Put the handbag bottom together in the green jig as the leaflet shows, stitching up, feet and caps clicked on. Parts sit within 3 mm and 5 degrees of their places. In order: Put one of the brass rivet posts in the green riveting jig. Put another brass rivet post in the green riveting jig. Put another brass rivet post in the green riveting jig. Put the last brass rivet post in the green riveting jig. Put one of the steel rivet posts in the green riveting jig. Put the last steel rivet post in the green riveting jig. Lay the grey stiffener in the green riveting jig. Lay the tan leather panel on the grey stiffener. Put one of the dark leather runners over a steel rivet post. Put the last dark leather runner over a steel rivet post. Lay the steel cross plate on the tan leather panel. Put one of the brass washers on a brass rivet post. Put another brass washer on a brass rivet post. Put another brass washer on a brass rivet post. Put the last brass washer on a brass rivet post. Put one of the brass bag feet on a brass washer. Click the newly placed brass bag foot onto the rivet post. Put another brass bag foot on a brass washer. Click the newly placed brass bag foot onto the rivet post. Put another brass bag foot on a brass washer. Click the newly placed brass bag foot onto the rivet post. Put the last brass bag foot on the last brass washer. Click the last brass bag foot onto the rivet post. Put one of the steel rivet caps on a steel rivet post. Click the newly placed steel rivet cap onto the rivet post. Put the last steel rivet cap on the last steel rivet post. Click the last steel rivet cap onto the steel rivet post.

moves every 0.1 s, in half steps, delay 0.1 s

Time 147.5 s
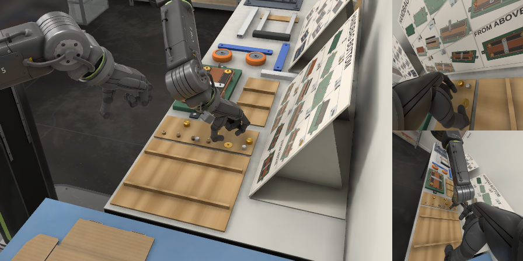C538 R468615414500600501580499559039t513504597i513574598m505537563r492534555l482533550e383578369 L517660450500600500410500456017t514481590i514440591m505463562r492466555l482467550e477588508

L497530501m500500501r501500500e497532494
L497524501t500497499i500503499m500500499r500500499l500500499e497528496
L498516504t500501500i500501500m500500499r499500500l500500501e500526500
L498510504t500498499i501503499r499500499l500499500e499516497
Lt500500501i500499501m500500501r500500501l500500501
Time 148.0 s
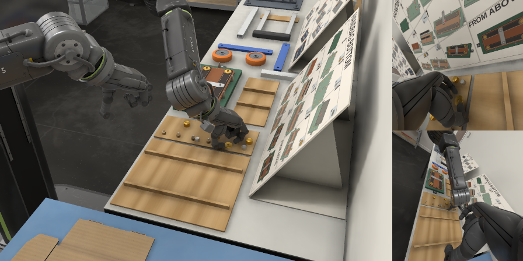C538 R468615414500600501580499559039t513504597i513574598m505537563r492534555l482533550e383577368 L517665450500600500410500456013t514479590i514443591m505463562r492466555l482467550e477592508

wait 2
Lt500498500i500502501
Lt500495500i500504501
hold
Li500505500
Lt500502500i500501500
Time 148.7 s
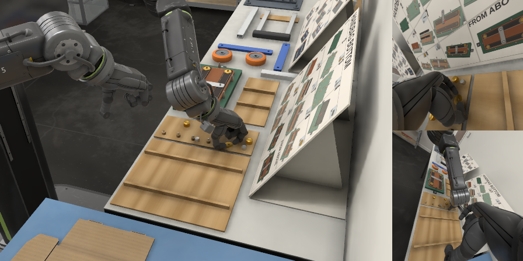C538 R468615415500600501580499559039t513504597i513574598m505537563r492534555l482533550e383577369 L517665450500600500410500456008t514475591i515446592m505463562r492466556l482467550e477593508

Lt500499498i500503498m500500499r500500499l500500499
L499500502500502500500t501496498i501505498m500500497r500500497l501500498
L499496502500506500500i501505498
L498488504500510500500m500500497l501500498
L498478504500514500500t501495498m500500497r500500498l500500498e509494516
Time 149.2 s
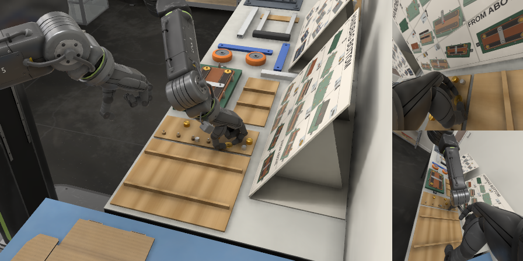C538 R468615414500600501580499559039t513504597i513574598m505537563r492534555l482533550e383577369 L517665450500600500410500457008t514476591i515447591m505463560r492466553l483467548e477592508

L498470504500516500500t500494498r500500498e510486519
L499466506500518500500m500500497r500500498l500500498e512478520
L499466511500516500500e508466518
L494474519500516500500i501505498m500500497r500500498l501499498e509460525
L493482530499516502500e510456528
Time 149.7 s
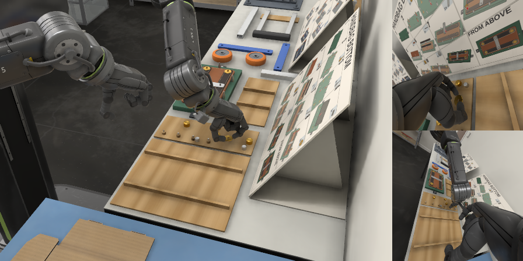C538 R468615415500600501580499559039t513504597i513574598m505537563r492534555l482533550e383577368 L517660450500600500406500467008t514476591i515447591m505463556r492467551l482467546e479588512

L491490538499516502500e511462534
L491494541500516500500m500499498r500499498l500499499
L490496540500516500500
L491496541500516500500
L491496541502516501500
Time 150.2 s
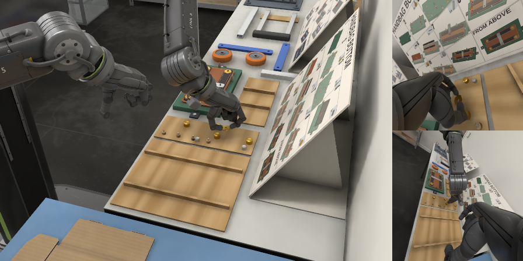C538 R468615415500600501580499559039t513504597i513574598m505537563r492534555l482533550e383577368 L515658457500600500402500479008t514476591i515447591m505462553r492466548l483466544e482580520

L491498541502516501500r499499499l499499499
L491498538499516502500
L491498538499516502500
L490498540500516500500
L490498540500516500500
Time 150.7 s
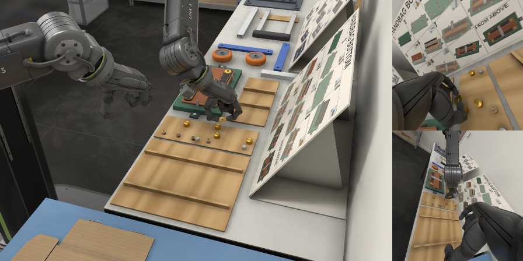C538 R468615415500600501580499559039t513504597i513574598m505537563r492534555l482533550e383577368 L514657465500600500400500491008t514476591i515447591m505462553r491465547l481465543e484577530

L490500540500516500500
L492500539500518500500
L492500539500518500500
L491498541500516500500
L490498540499516502500
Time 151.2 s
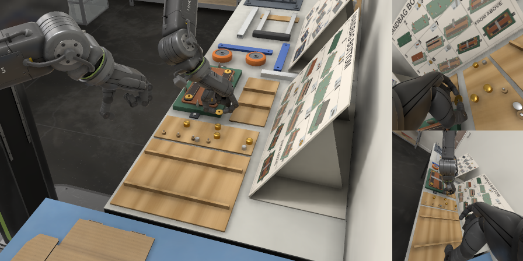C538 R468615415500600501580499559039t513504597i513574598m505537563r492534555l482533550e383577368 L512657474500600500400500505008t514476591i515447591m505462553r491465547l481465543e485575542

L490498540501516503500
L490500540501516503500
L492500539500516500500e497508551
L492498539500516500500e496512553
L491498538500516500500e495518559
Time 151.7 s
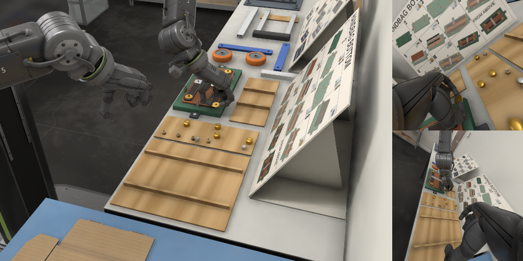C538 R468615415500600501580499559039t513504597i513574598m505537563r492534555l482533550e383577368 L510657481500600500401500515008t514476591i515447591m505462553r491465547l481465543e484574551

L491498538500516500500e494524558
L491500538500516500500
L492500532500516500500
L493500526500516500500
L496498516500512500500
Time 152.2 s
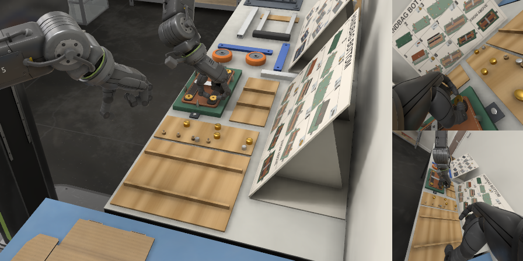C538 R468615415500600501580499559039t513504597i513574598m505537563r492534555l482533550e383577368 L508657489500600500404500528008t514476591i515447591m505462553r491465547l481465543e482578564

hold
Lt501494497r500499499
hold
hold
L497504501
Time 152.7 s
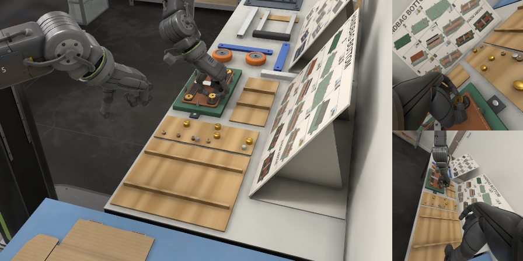C538 R468615415500600501580499559039t513504597i513574598m505537563r492534555l482533550e383577369 L508657491500600500405500532008t514476591i515447591m505462553r491464547l481465543e482578566

L496510500
L496512500
L497510501
L497510501
L497512501
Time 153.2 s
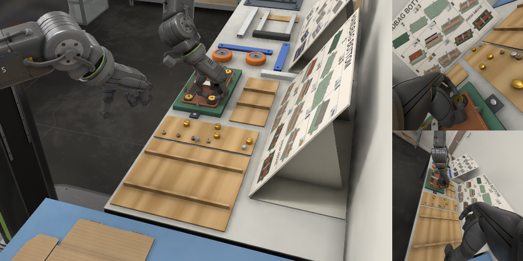C538 R468615415500600501580499559039t513504597i513574598m505537563r492534555l482533550e383577369 L508659491500600500405500532008t514476591i515447591m505462553r491464547l481465543e482579565

hold
L499504502
hold
hold
Lt501497499i500503499
Lt500501500i500501500
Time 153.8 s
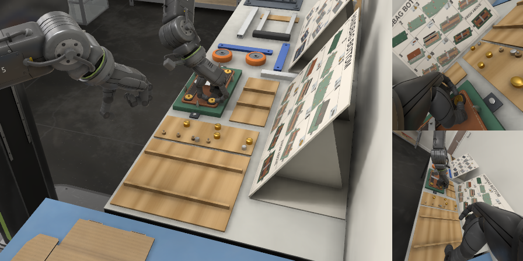C538 R468615415500600501580499559039t513504597i513574598m505537563r492534555l482533550e383577369 L508661491500600500405500532008t514476591i515447591m505462553r491464547l481465543e482580565

Li500499500
Lt499502500i500498500
Lt500503500i500496500
Lt499506501i499493500m500501504r500500501l500500502
Lt500504500m500502506r500502505l501502504
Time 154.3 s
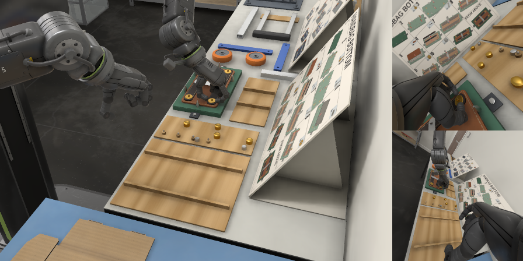C538 R468615415500600501580499559039t513504597i513574598m505537563r492534555l482533550e383577369 L508661491500600500405500532012t514478591i515445592m505462553r491464547l481465543e482580565

Li499496500m500501507r500501504l501502505
Lm500500505r500501506l501501503
Lm500499504r500501504
Lr500501504l500500501
Lr500500502l500500501
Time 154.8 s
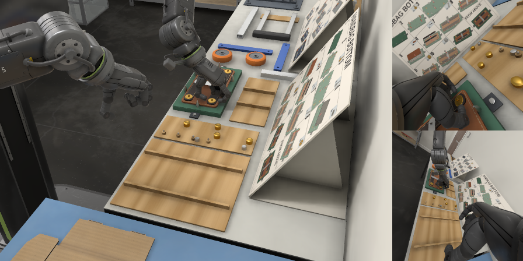C538 R468615415500600501580499559039t513504597i513574598m505537563r492534555l482533550e383577369 L508661491500600500405500532018t514482591i514440592m505463561r492466554l482466547e482580565

L499490502l500500501
L499470502l500500501
L502464480t500498499i500502499l501501502
L506472442t500495499i501504499m500500499r500500499l501500500e511480442
L512486406t500499500i500501500m500500501r500501500l500500501
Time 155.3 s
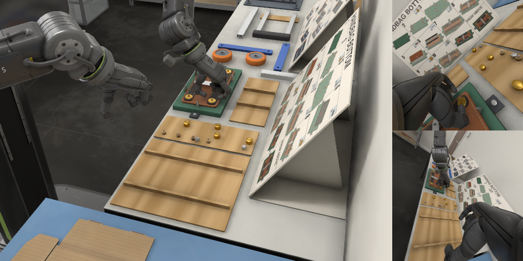C538 R468614415500600501580500559039t513504597i513574598m505537563r492534555l482533550e383577368 L508657489500600500405500532017t514481590i514440591m505463562r492466555l482467550e483578563

L515498385t500497499i500503499m500500499r500500499l500500499
L512508395t500501501i500499501m500500501r500500501l500500501
L508518422
L502520454
Lt500501500
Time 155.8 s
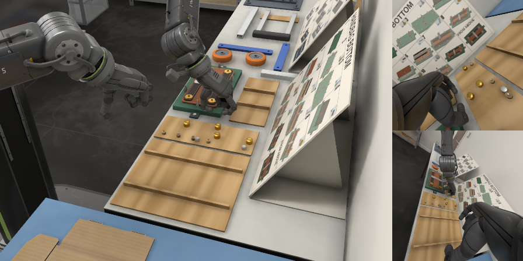C538 R468615414500600501580500559039t513504597i513574598m505537563r492534555l482533550e383577368 L511657470499600501405499532014t514479591i514442591m505463562r492466555l482467550e485579546

hold
hold
L499500502
hold
L499502502t500497500i500503500
L499512502t500497499i500503499m500500499r500500499
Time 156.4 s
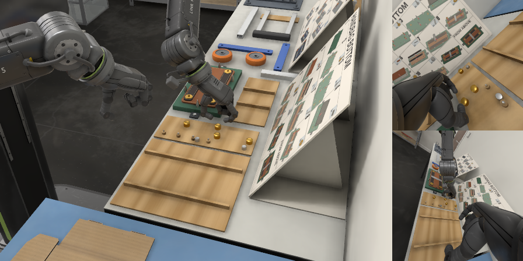C538 R468615415500600501580499559039t513504597i513574598m505537563r492534555l482533550e383577368 L511659467500600500405500532014t514479591i514442592m505463563r492466556l482467550e485581543

L500522500498500499500t500498500i500502500m500501500r500500499e501514489
L500528500i500502499e501516489
L499524502t500497499i500504499m500500498r500500498l500500498
L499518502t500501500i500501500m500499500r500500501l500501500
L499512502t500501500i500499500r500500501
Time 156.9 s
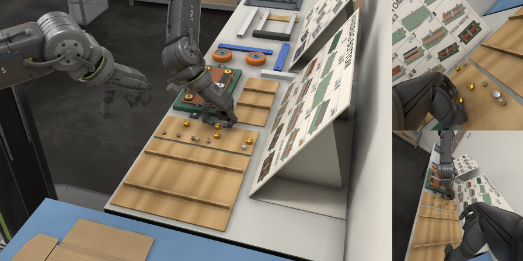C538 R468615415500600501580499559039t513504597i513574598m505537563r492534555l482533550e383577368 L511664467500600500405500532009t514476590i515446591m505463561r492466554l482467549e486584542

Lt500501501i500498501m500500501
hold
hold
Lt500497500i500503500
Lt500495500i500505500
Li500505500
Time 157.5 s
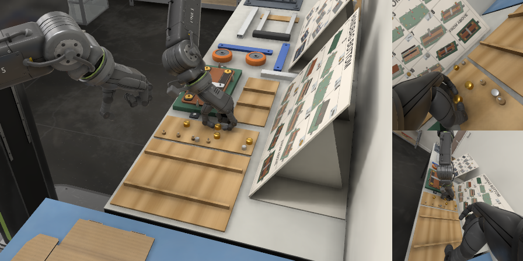C538 R468615415500600501580499559039t513504597i513574598m505537563r492534555l482533550e383577368 L511665467500600499405500532009t514476591i515446592m505463562r492466556l482468550e486585541

Li500505500
Lt500501499i500502499
L498500504t501499498i501504498m500500499r500500499l501499499
L498498504t501496497i501505497m500500497r500500497l501500498
L498484504
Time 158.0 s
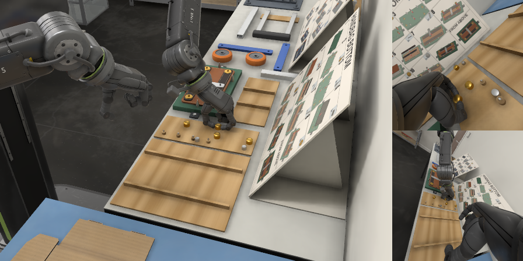C538 R468615415500600501580499559039t513504597i513574598m505537563r492534555l482533550e383577368 L511665467500600499405500532006t515475590i515449592m505463561r492466555l482467550e486584541

L498466504t500494498i501505498m500500497l501500498
L500450513m500500497r500500498l501500498
L501444528r500500498
L507452549t501494498i501506497m500500497r500500498l500500498e494464549
L508466568e492470561
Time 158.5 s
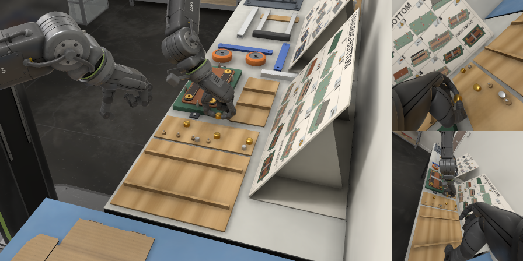C538 R468615414500600501580499559039t513504597i513574598m505537563r492534555l482533550e383577368 L512657469500600499405500532005t514474590i515449592m506463557r492466552l483467547e485581545

L510480578m500500498r500500498l500500498e490480569
L510488583e488488573
L511496584m500499498r500500498l500499498
L511498584
L511500584
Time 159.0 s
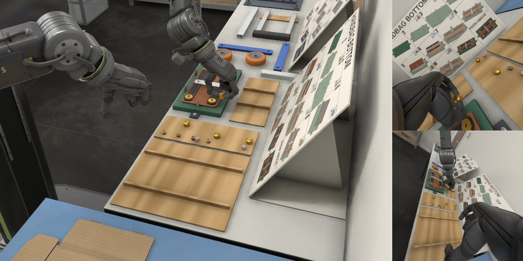C538 R468615415500600501580499559039t513504597i513574598m505537563r492534555l482533550e383577368 L514654487500600499405500532005t515474590i515449592m506463553r492467549l482467544e482576563

L510500583r500499499l500499499e476516578
L510498583e472522580
L511498584
L511500584e464524578
L510500585r499499499l500499500e461524572
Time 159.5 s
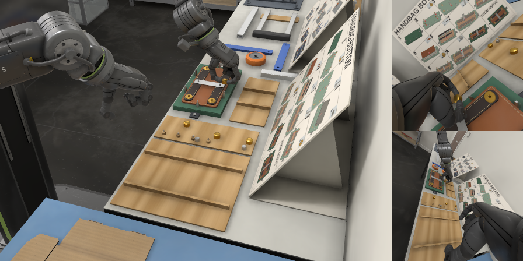C538 R468614415500600501580499559039t513504597i513574598m505537563r492534555l482533550e383577368 L517654505500600499405500532005t515474590i515449592m506462553r492466548l482466543e476580581

L510500583
L510500583
L510502583
L511508581
L508516568e467522539
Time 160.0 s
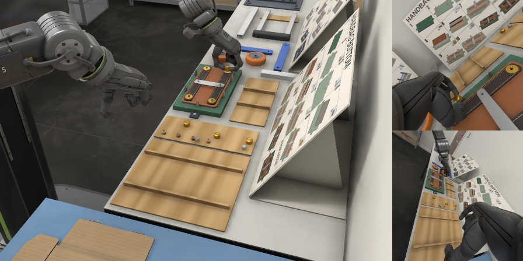C538 R468615415500600501580499559039t513504597i513574598m505537563r492534555l482533550e383578368 L519654521500600499405500532005t515474590i515450592m506462553r491465547l482465543e469583592

L506520551502500501500e476522528
L503516531
hold
hold
hold
